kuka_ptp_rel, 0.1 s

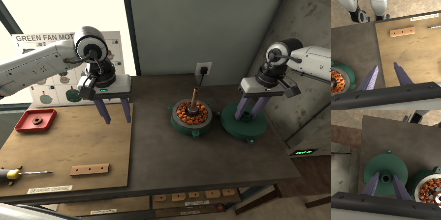R joints 90 27 -104 64 -84 78 -160, 586 -206 65, 0 0 -100, -28 96 0, 49. L joints 68 51 -66 110 -101 101 -109, 434 240 112, 0 0 -100, -28 96 0, 58. Torso joints 366. Base. Head 12 49. Camera 147 16 532, 64 14 -75, 21 -98 0

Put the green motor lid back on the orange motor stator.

R: PTP_REL {A1 1.67, A2 0.09, A3 0.72, A4 0.27, A5 0.66, A6 1.96, A7 0.10}
R: GRIP(21.5)
L: PTP_REL {A1 0.01, A2 -0.05, A3 -0.02, A4 -0.07, A5 -0.01, A6 0.01, A7 -0.02}
